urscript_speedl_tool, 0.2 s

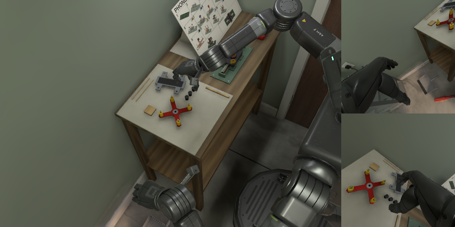R -37 971 767, -3 100 2, -84 -4 54, 68, tips 14 5 124, 23 88 126, 6 88 125, -10 40 66, -21 40 59. L -139 939 294, 0 100 0, 82 0 -57, 96, tips 15 12 123, 21 -106 124, 4 -106 125, -13 -107 122, -28 -104 102. Base. Camera 1926, -9 84 54, 99 10 0

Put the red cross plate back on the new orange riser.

speedl(in_tool([0.189, 0.037, 0.109, 0.00, 0.00, 0.00]), a=5) # right
rq_move(75) # right
set_thumb([0.000, 0.000, 0.000]) # right
set_index([0.000, 0.000, 0.000]) # right
set_middle([0.000, 0.000, 0.000]) # right
set_ring([0.000, 0.000, 0.000]) # right
set_little([0.000, 0.000, 0.000]) # right
speedl(in_tool([0.000, 0.000, 0.000, 0.00, 0.00, 0.00]), a=5) # left
rq_move(0) # left
set_thumb([0.000, 0.000, 0.000]) # left
set_index([0.000, 0.000, 0.000]) # left
set_middle([0.000, 0.000, 0.000]) # left
set_ring([0.000, 0.000, 0.000]) # left
set_little([0.000, 0.000, 0.000]) # left
set_base([0.000, 0.000, 0.00])
